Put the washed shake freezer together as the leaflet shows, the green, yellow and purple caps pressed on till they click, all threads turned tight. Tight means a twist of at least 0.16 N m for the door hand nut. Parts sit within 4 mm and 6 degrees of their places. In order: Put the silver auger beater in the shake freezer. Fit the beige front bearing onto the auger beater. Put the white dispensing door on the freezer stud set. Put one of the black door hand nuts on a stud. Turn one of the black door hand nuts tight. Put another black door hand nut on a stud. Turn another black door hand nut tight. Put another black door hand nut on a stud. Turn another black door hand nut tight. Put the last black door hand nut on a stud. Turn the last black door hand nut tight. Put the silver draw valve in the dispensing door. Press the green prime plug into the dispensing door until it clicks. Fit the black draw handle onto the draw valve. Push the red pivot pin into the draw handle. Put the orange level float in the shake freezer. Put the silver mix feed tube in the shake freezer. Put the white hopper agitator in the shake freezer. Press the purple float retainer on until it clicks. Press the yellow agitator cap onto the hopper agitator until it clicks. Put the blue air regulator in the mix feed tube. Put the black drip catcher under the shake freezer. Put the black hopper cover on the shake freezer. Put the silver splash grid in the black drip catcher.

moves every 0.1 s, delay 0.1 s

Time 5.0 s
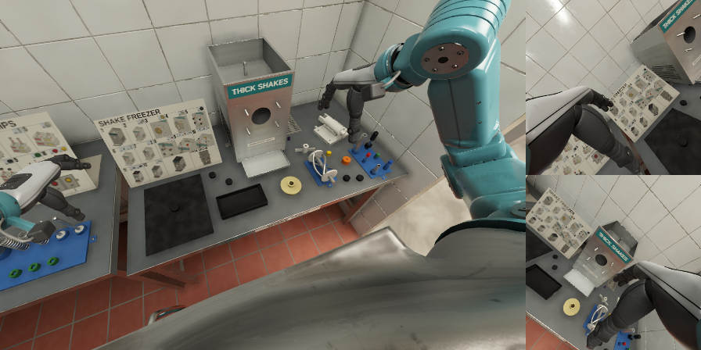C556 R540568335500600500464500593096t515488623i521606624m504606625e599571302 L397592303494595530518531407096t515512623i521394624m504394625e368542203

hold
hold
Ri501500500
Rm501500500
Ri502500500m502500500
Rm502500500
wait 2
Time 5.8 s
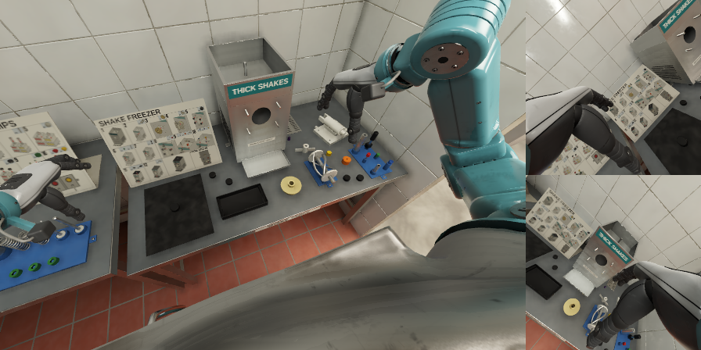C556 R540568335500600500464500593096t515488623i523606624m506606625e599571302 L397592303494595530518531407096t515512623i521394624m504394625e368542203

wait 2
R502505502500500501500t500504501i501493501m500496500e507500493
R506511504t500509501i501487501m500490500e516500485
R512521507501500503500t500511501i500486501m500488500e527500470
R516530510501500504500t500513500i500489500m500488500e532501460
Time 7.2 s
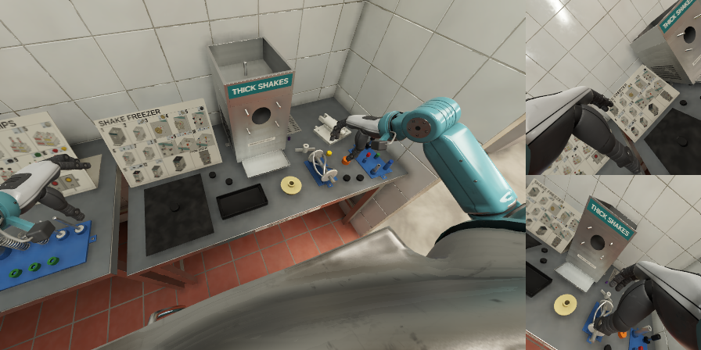C556 R560608349482598505467489594064t515509624i524586626m506588625e609586263 L397591303494595530518531407096t515512623i521394624m504394625e368542202

R524547516502500506500
R524547516502500505500
R524547516503501505500
R524547516503501506500
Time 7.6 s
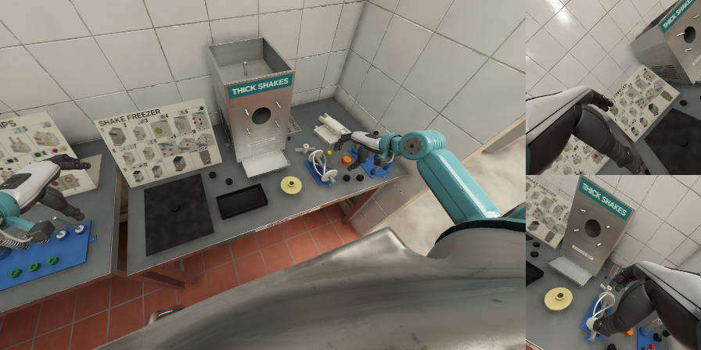C556 R570629357473596507468484593067t515506624i524587626m506588625e606589261 L397591303494595530518531407096t515512623i521394624m504394625e368542202

R524546516502501506500
R522546515502501505500
R516543513502501504500
R510538510501500502500
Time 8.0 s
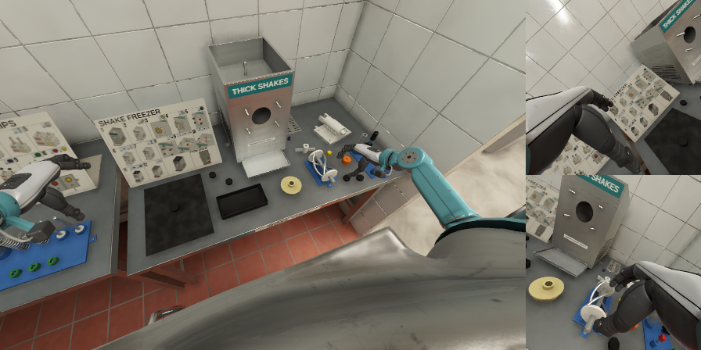C556 R579648363465593510471479593067t515506624i524587626m506588625e599593269 L397591303494595530518531407096t515512623i521394624m504394625e368542202

R503528507
R499517503500500500500
R499508501
hold
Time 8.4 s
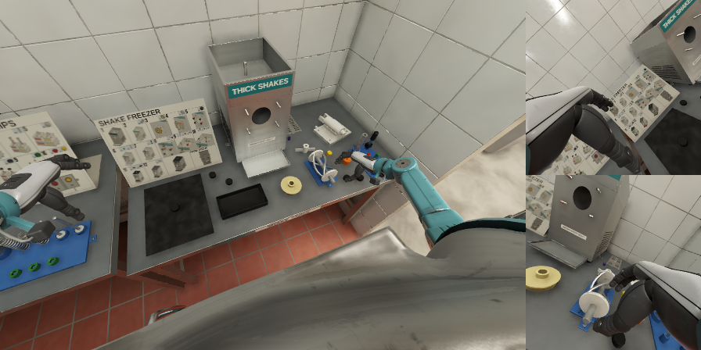C556 R580659366463592511471478593067t515506624i524587626m506588625e594595274 L397591303494595530518531407096t515512623i521394624m504394625e368542202

hold
hold
hold
R498504500t500505500i500496500m500495500
R496509500
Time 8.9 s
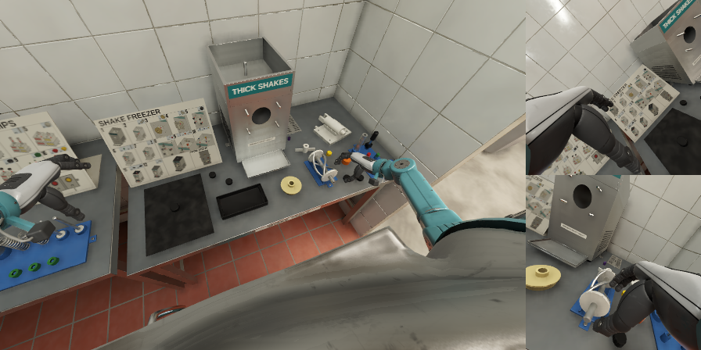C556 R580659366463592511471478593066t515506624i524587626m506587625e594595274 L397591303494595530518531407096t515512623i521394624m504394625e368542203

R494516500t500505500i500496500m500495500
R493521501t500507500i500497500m500497500
R492521502t500501500i500499500m500499500
R493518502t500505500i500497500m500497500
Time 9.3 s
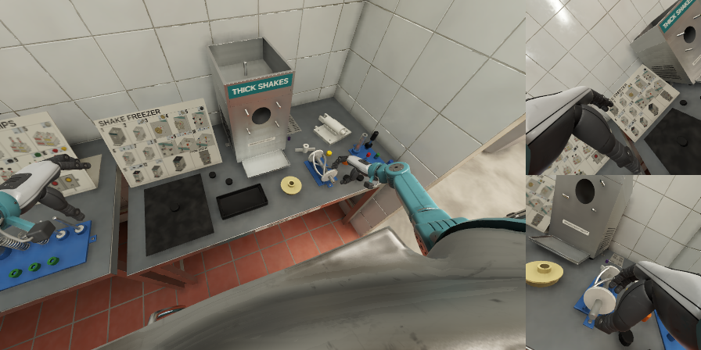C556 R577666366463592511471478593055t515513624i524583626m506582625e589597278 L397591303494595530518531407096t515512623i521394624m504394625e368542203

R495516501t500498500i500499500m500499500
R496511501500501500500
R498506501m500501500
hold
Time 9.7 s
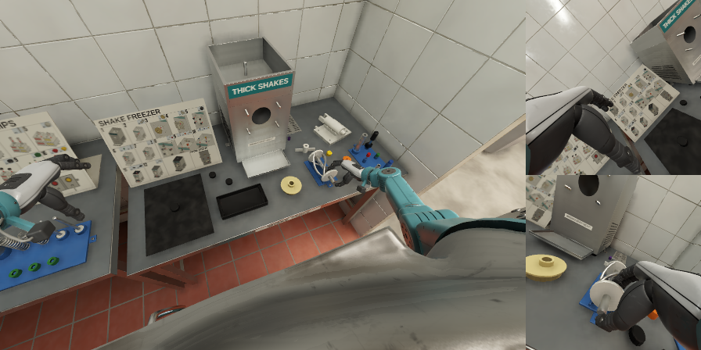C556 R575672367463592511472478593054t515512624i524582626m506582625e585597282 L397591303494595530518531407096t515512623i521394624m504394625e368542202

R500500500
hold
hold
Rt500503500i500497500m500497500
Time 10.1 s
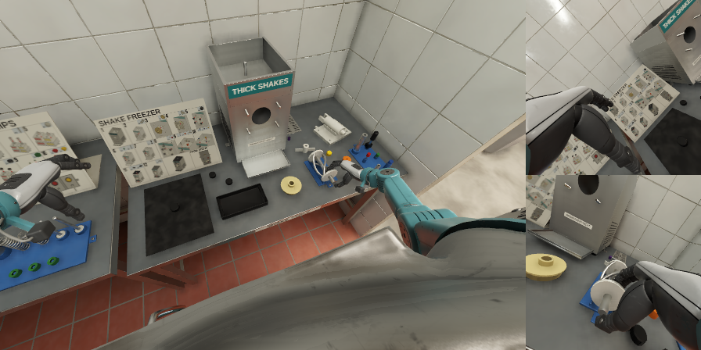C556 R575672367463592511472478593056t515512624i524582626m506582625e585597282 L397591303494595530518531407096t515512623i521394624m504394625e368542203

Rt500505500i500495500m500495500
Rt500505500m500495500
Rt500505500i500498500m500495500
Rt500504500i500501500m501500500
Rt500504500i500501500m500501500
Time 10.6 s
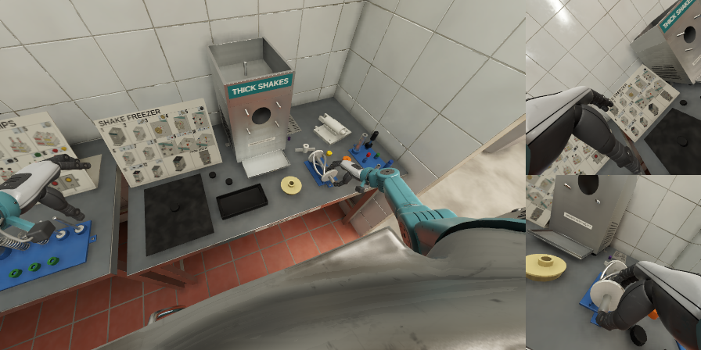C556 R575672367463592511472477593047t515517625i524579626m506579626e585597282 L397591303494595530518531407096t515512623i521394624m504394625e368542202

Rt500505499i500496499m500496499
Rt501516496i499488498m500489497
Rt502527493i498482497m500483495
Rt502530491i498482497m500483495
R500499500t502531491i498482497m499483495
R500495500
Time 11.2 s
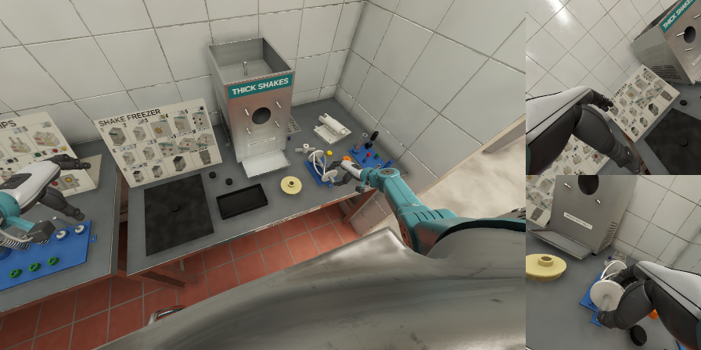C556 R575672367463592511472478593042t515519624i524576625m506577625e585597282 L397591303494595530518531407096t515512623i521394624m504394625e368542202

R499488499
R496476497t503532490
R489467493501500500500
R478462486
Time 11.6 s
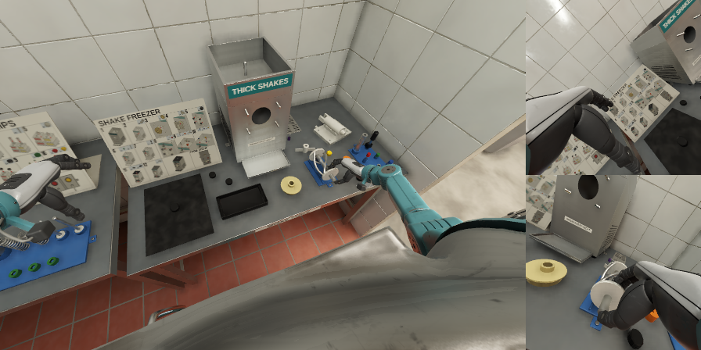C556 R573664365464593510472479594042t516519624i524576626m506576625e591598273 L397591303494595530518531407096t515512623i521394624m504394625e368542202

R468462480
R463462479
R461463480e500503473
R459464485
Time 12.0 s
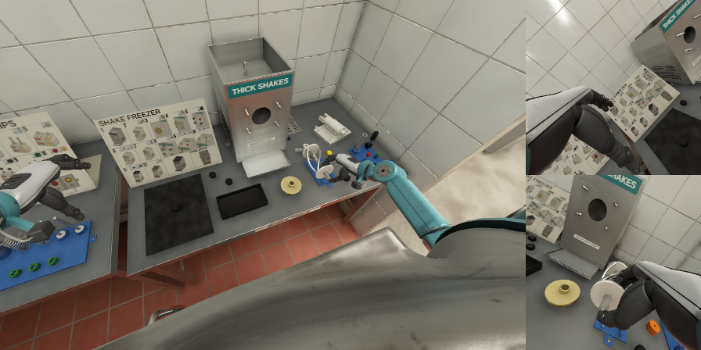C556 R559649356465593510472479594042t516519624i524577626m505576625e595598260 L397591303494595530518531407096t515512623i521394624m504394625e368542202

R457465490
R456466497
R455467503
R455468507
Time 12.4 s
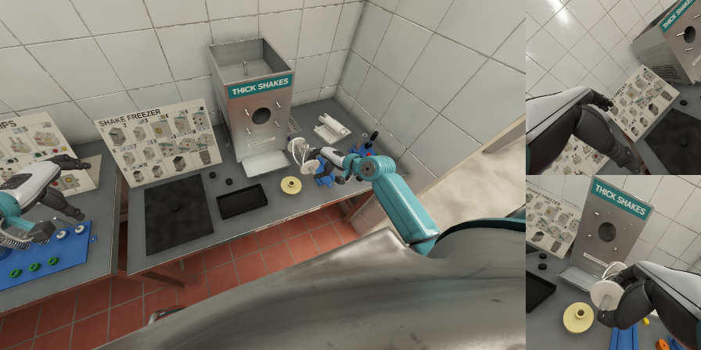C556 R540635354464593510472479594042t516519624i524577626m505576625e588602259 L397592303494595530518531407096t515512623i521394624m504394625e368542203

R455469511
R456470514502500502500
R458472515
R464478518
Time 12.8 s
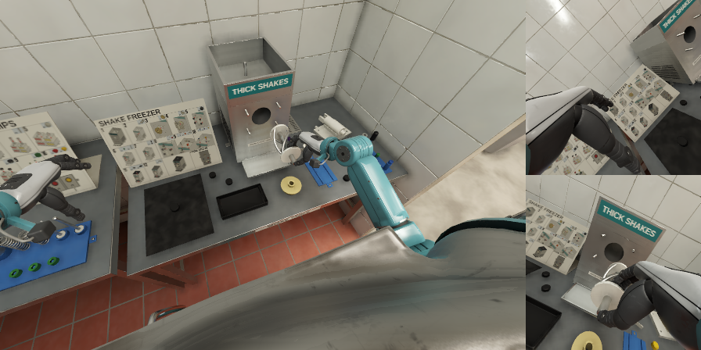C556 R519622360463592511472478593042t516519624i524577626m506576625e576605269 L397592303494595530518531407096t515512623i521394624m504394625e368542202

R471483520
R481489517t501531491
R490494512
R497498506
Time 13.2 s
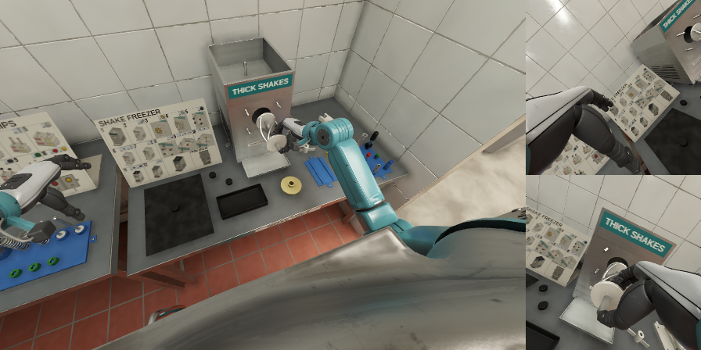C556 R513618367463592511472478593042t516519624i524577626m506576625e568604278 L397592303494595530518531407096t515512623i521394624m504394625e368542202

R499498502
hold
hold
hold
R500499501501499501500
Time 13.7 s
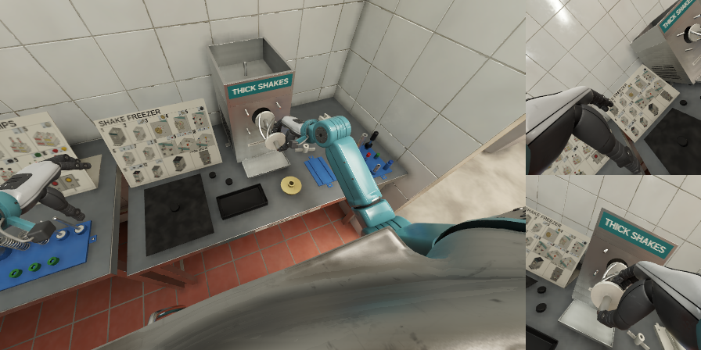C556 R512618367463592511472478593042t515519624i524577626m506576625e568604279 L397592303494595530518531407096t515512623i521394624m504394625e368542202

R500498503501499502500
R500498505501498503500
R500497505500498504500
R499497506500498504500
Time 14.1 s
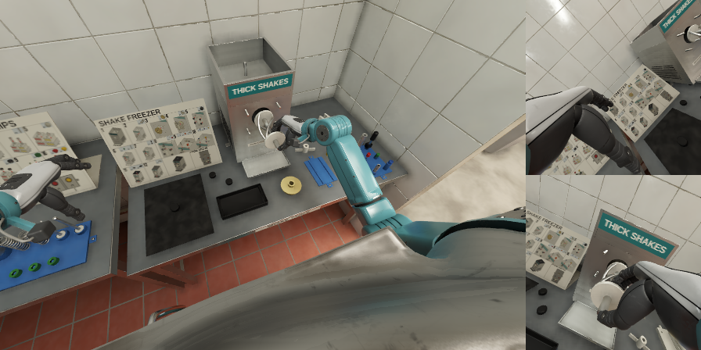C556 R512618369459591509471477593042t515519624i524577626m506576625e569603280 L397592303494595530518531407096t515512623i521394624m504394625e368542202

R499497506501498503500
R499498506e496499505
R498499505501499501500
R498499504
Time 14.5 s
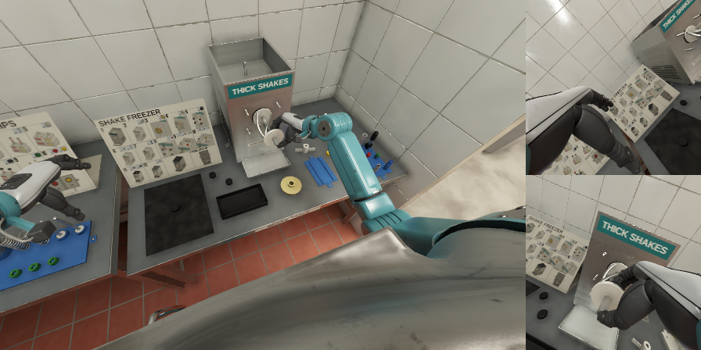C556 R511618372457590508469477592042t515519624i524577626m505576625e568602283 L397592303494595530518531407096t515512623i521394624m504394625e368542202

R499498504
hold
hold
hold
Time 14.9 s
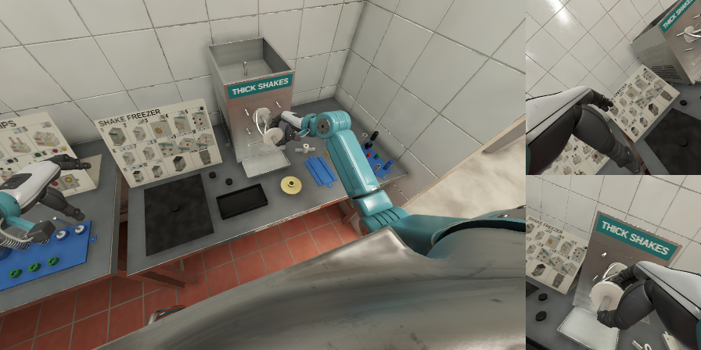C556 R511618372457590508469477592042t515519624i524577626m505576625e567602284 L397592303494595530518531407096t515512623i521394624m504394625e368542202

R498499504
R496499509
R494498517
R492498522
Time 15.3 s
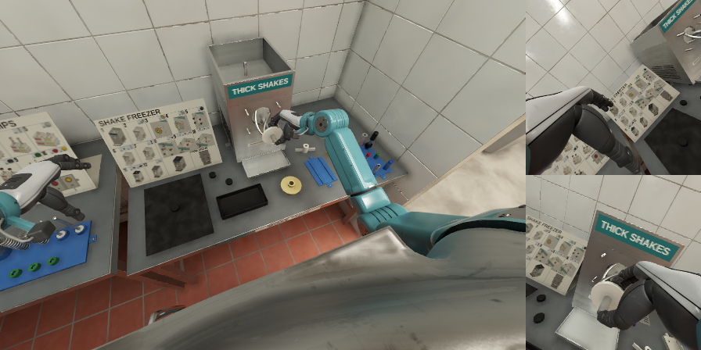C556 R509618376457590508469477592042t515519624i524577626m505576625e565601287 L397592303494595530518531407096t515512623i521394624m504394625e368542202

R491498524
R491499524
R491499524
R492499522
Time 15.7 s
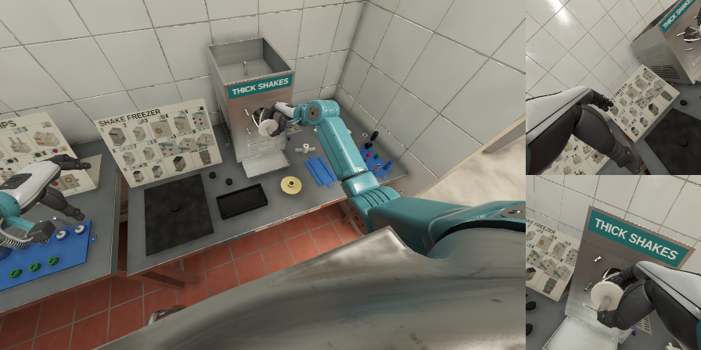C556 R504618388457590508469477592042t515519624i524577626m505576625e560596296 L397592303494595530518531407096t515512623i521394624m504394625e368542202

R494498516
R497498510
R499498505t500531491i499482496m501485496
hold
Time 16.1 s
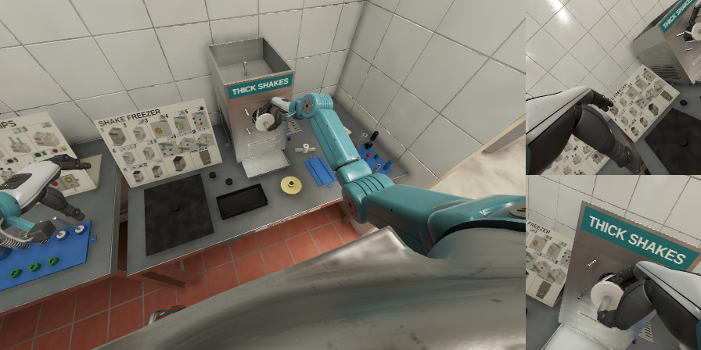C556 R503618392457590508469477592042t515519624i524577626m506576625e558593300 L397592303494595530518531407096t515512623i521394624m504394625e368542202

hold
hold
R499499499500500500500t500516496i499491498m500492498
Rt501500500i499500500m499500500
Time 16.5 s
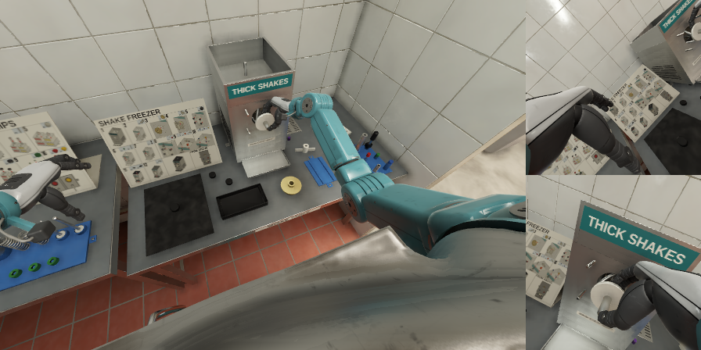C556 R503618392457590508469477592042t515519624i524577626m507576625e558593300 L397592303494595530518531407096t515512623i521394624m504394625e368542202

R500499500t500499500i500501500m500501500
Rt500499500i500502500m500502500
Rt500499500i500502500m500502500
Rt500499500i500503500m500503500
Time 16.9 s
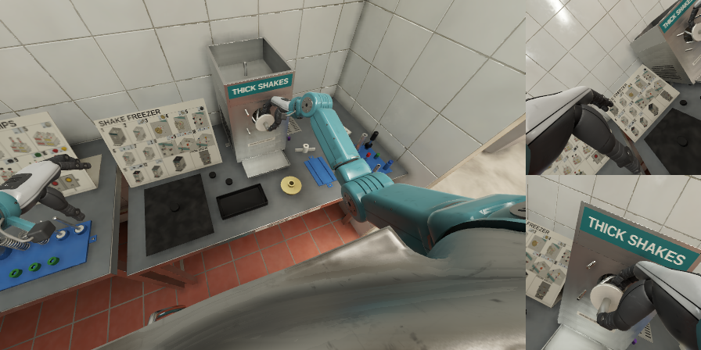C556 R503617392457590508469477592047t515516624i524579626m507578625e558593300 L397592303494595530518531407096t515512623i521394624m504394625e368542203

Rt500494500i500504500m500504500
Rt500495500i500502500m500502500
Rt500497500
Ri500499500
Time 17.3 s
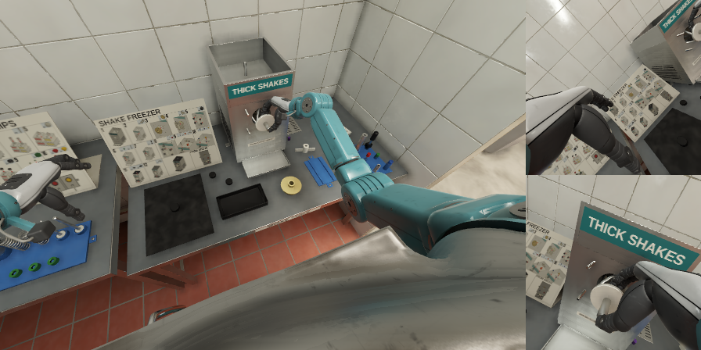C556 R503618392457590508469477592054t515512624i524581626m506581625e558593300 L397592303494595530518531407096t515512623i521394624m504394625e368542203

Rt501501500
hold
R501498500
R503494499
R507486498
R511477497501500500500
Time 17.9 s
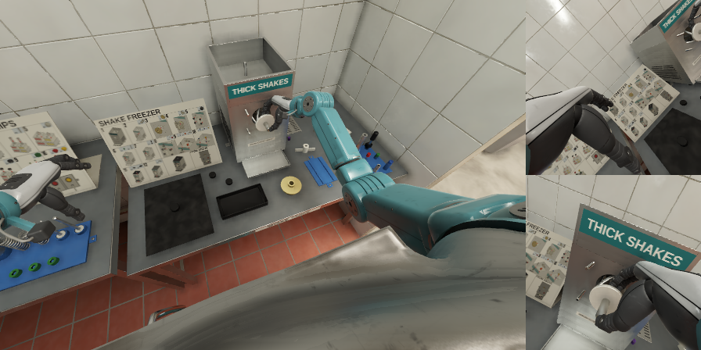C556 R505615392457590508469477592054t515512624i524581626m506581625e559593300 L397592303494595530518531407096t515512623i521394624m504394625e368542202

R513478493505501499500
R510489485510503497500
R507499480515504496500
R504504479517504496500
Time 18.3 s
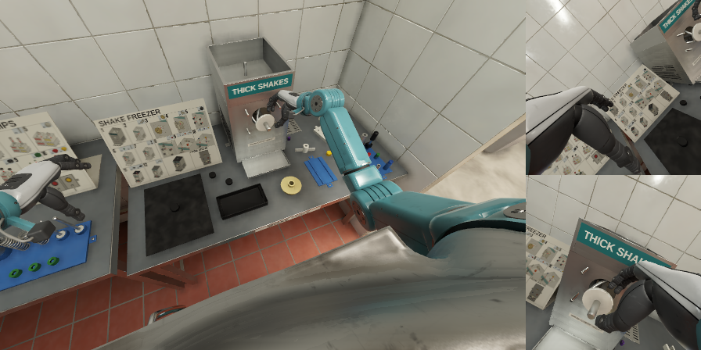C556 R509609387461589522472465589054t515512624i524581626m506581625e564598293 L397592303494595530518531407096t515512623i521394624m504394625e368542202

R503508480517504496500
R503509480517504497500
R503509480517504496500
R503509480517504496500e501511462
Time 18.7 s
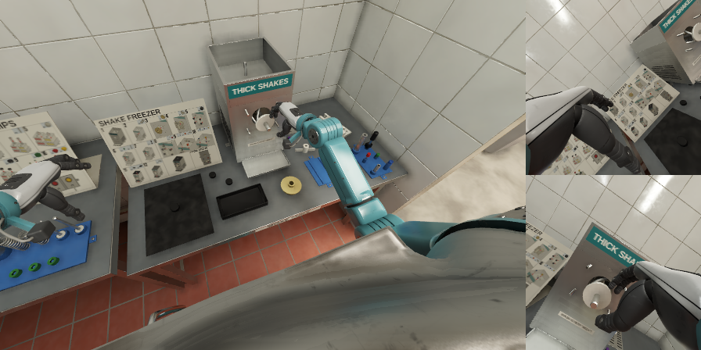C556 R511612379467582546474445579054t515512624i524581626m506581625e564606276 L397592303494595530518531407096t515512623i521394624m504394625e368542202

R503512481516504496500e500509464
R502517484516503497500
R500524490512502497500
R498530498506501498500
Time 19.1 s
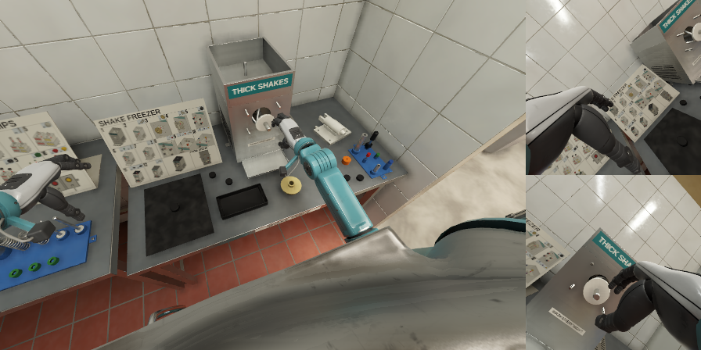C556 R512619373474571565475430567054t515512624i524581626m506581625e563609262 L397592303494595530518531407096t515512623i521394624m504394625e368542203

R498528504
R499519505
R500511503
hold
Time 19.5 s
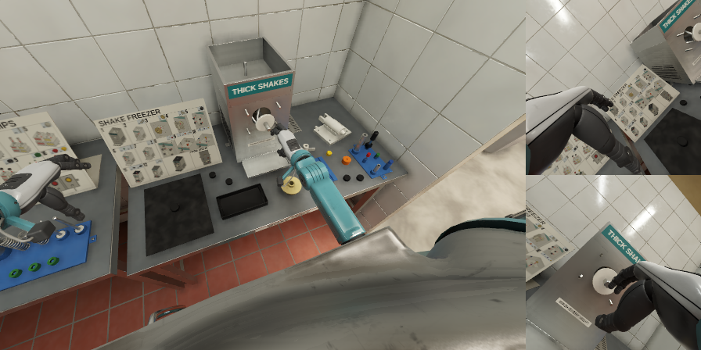C556 R512627375474570566474429566054t515512624i524581626m506581625e561609262 L397591303494595530518531407096t515512623i521394624m504394625e368542202

hold
hold
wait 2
R498500505
R495500510
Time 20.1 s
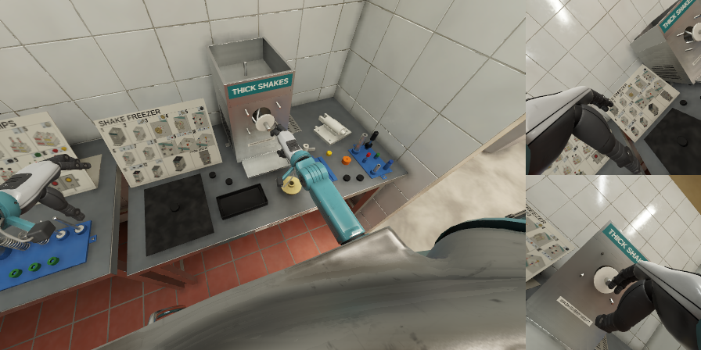C556 R511628375474571566474429566054t515512624i524581626m506581625e560609263 L397591303494595530518531407096t515512623i521394624m504394625e368542203

R493500515
R493500518
R493500520
R493500519i500502500
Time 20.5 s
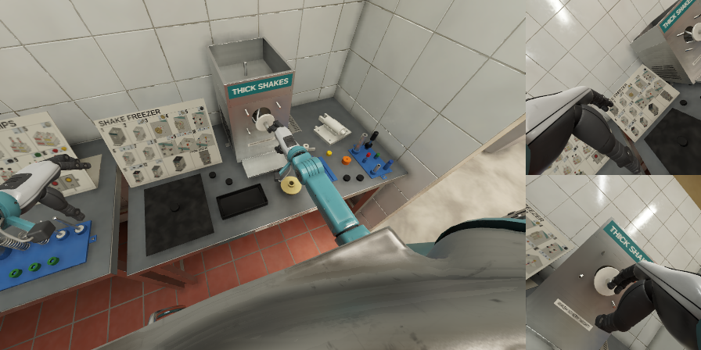C556 R509628382474571566474429566053t515512624i524579626m506581625e557608270 L397591303494595530518531407096t515512623i521394624m504394625e368542203

R493498515500501500500
R494496510i500503500
R496497506
R498498505i500503500
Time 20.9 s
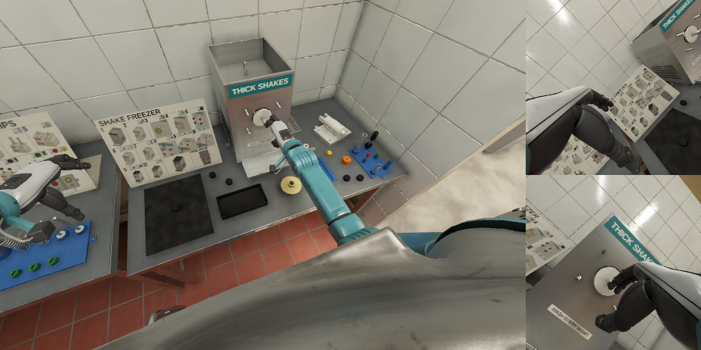C556 R506627387475571566475429566053t515512624i524579625m506581625e554607274 L397592303494595530518531407096t515512623i521394624m504394625e368542203

Ri500505500
R499501502
hold
Ri501503500
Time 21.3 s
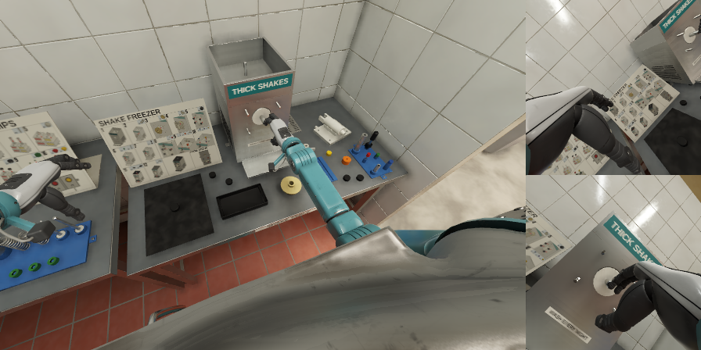C556 R506627388475571566475429566054t515512624i523581625m506581625e554606275 L397592303494595530518531407096t515512623i521394624m504394625e368542202

R500500501
R499500504
R497500508
R495500514
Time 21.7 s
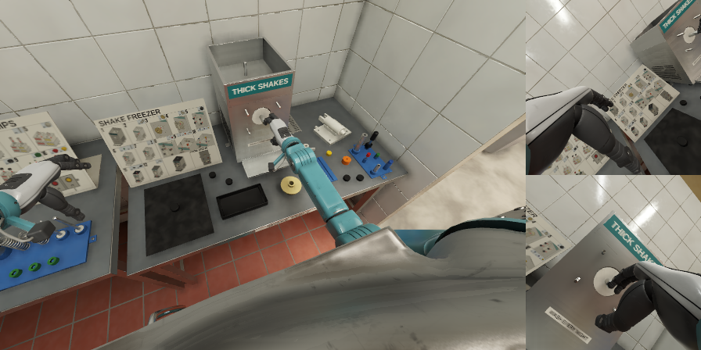C556 R505627389475571566475429566054t515512624i524582625m506581625e553606277 L397591303494595530518531407096t515512623i521394624m504394625e368542203

R493500517
R494500516i500502500
R495500512
R497500509i500501500
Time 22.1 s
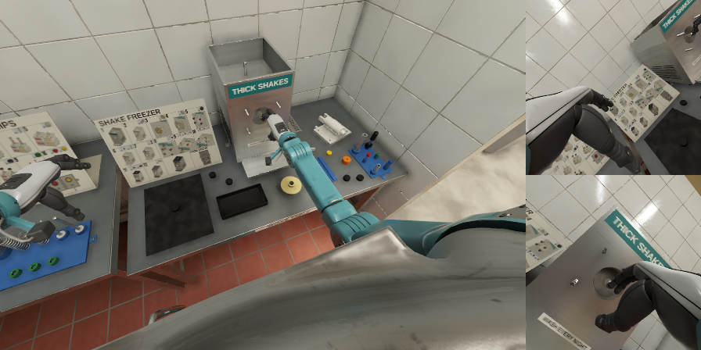C556 R503627395475571566475429566054t515512624i524582625m506581625e550603283 L397592303494595530518531407096t515512623i521394624m504394625e368542203

R498500507
R499500504
Ri500501501
hold
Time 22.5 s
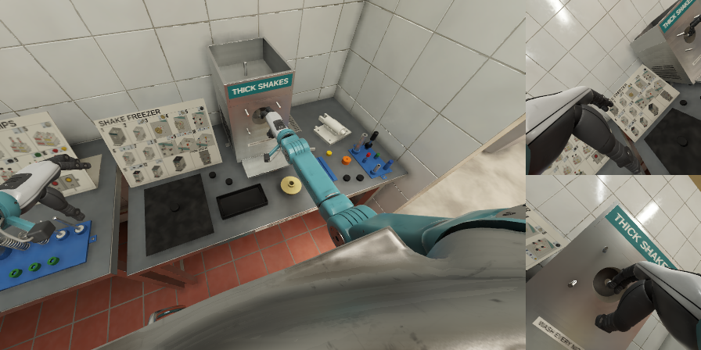C556 R502626398475571566475429566054t515512624i524581626m506581625e549602285 L397591303494595530518531407096t515512623i521394624m504394625e368542203

hold
R501497497t500498500i500504500m500502500
R503492491
R507486481i500502499
R511483472499499500500
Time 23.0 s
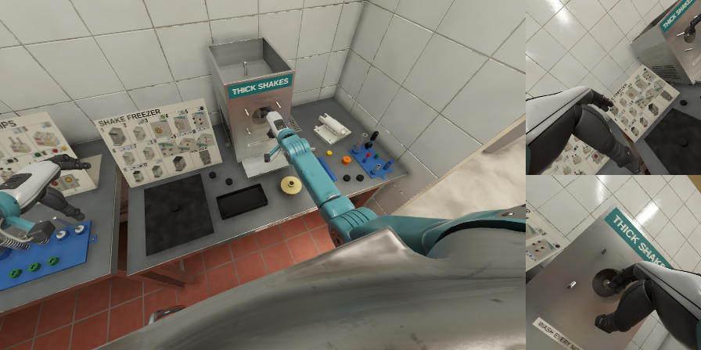C556 R503624395475571566475429566058t515511624i524584626m506583625e552604280 L397592303494595530518531407096t515512623i521394624m504394625e368542202

R516492467496496497500i500499500
R519506468492493494500
R519519475488491492500
R517526482487490491500
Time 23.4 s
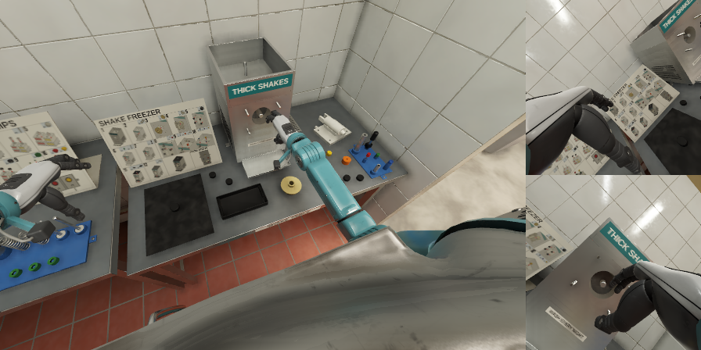C556 R510623381475577559467436570058t515511624i524584626m506583625e568605274 L397591303494595531518531407096t515512623i521394624m504394625e368542203

R516529486486489490500
R516529487486489490500
R517529487486490490500
R516529487486490491500
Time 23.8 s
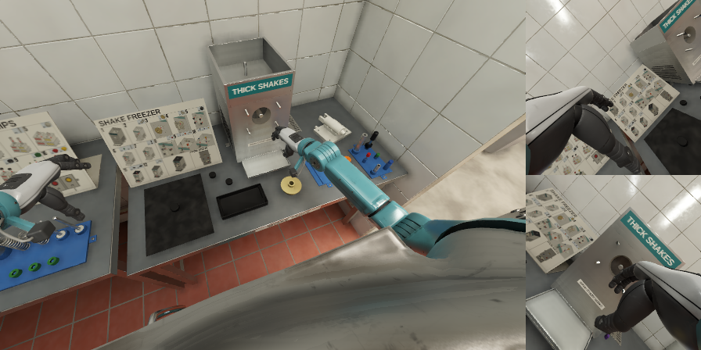C556 R517636374480590538448457573058t515511624i524584626m506583625e584598282 L397591303494595530518531407096t515512623i521394624m504394625e368542202

R516529487486489491500
R516529487486489490500
R516529487486490490500
R515529488487490491500
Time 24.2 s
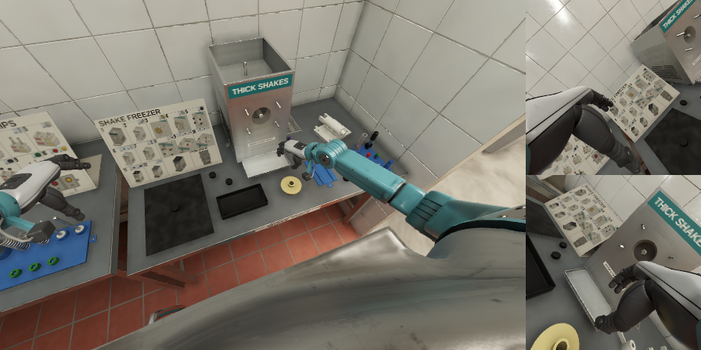C556 R524649368490598517432481570058t515511624i524584626m506583625e591589290 L397591303494595530518531407096t515512623i521394624m504394625e368542202

R513531489488491492500
R510532491491493494500
R505526494495496496500
R501517498
